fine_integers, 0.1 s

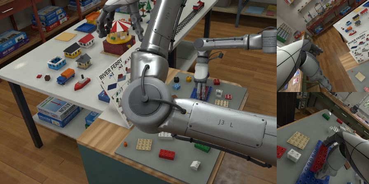R 530 -524 55, -8 -4 -100, -5 100 -3, 90, tips 10 -1 134, 26 106 136, 7 106 135, -11 47 60. L 675 -4 599, 0 0 -100, -100 0 0, 104, tips 9 10 133, 25 -112 135, 6 -113 135, -11 -113 131. Base. Camera 293 661 957, 37 -71 -60, -90 -42 -6
53007,-52366,5493,724,-30638,563,9013,1021,-68,13376,2619,10570,13576,706,10560,13522,-1104,4658,6030,67537,-439,59916,22219,-22207,-48,10370,877,990,13309,2490,-11247,13484,648,-11255,13532,-1138,-11326,13128,0,0,0

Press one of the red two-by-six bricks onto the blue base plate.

52975,-52409,5452,717,-30637,586,7539,1020,2243,13402,2561,9680,13714,656,9234,13455,-1101,4578,6098,67491,-470,59941,22215,-22210,-34,10370,877,990,13309,2491,-11247,13484,648,-11255,13532,-1138,-11327,13128,10,-10,-2
